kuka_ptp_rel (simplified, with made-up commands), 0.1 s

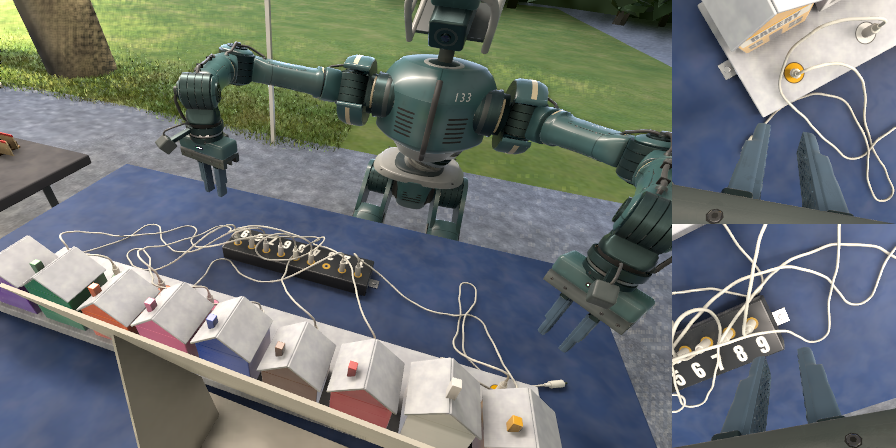R joints 116 66 -110 88 100 -96 31, 466 -415 172, -2 -1 -100, -17 -99 1, 24. L joints 100 37 -95 63 99 -85 -15, 612 259 160, 13 -12 -98, -66 -75 0, 24. Torso joints 260. Base. Camera 1020 -4 597, -77 -19 -62, -29 96 7

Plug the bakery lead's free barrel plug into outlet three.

L: PTP_REL {A1 -0.33, A2 -3.31, A3 -1.50, A4 -4.48, A5 -0.83, A6 -3.84, A7 -4.70}
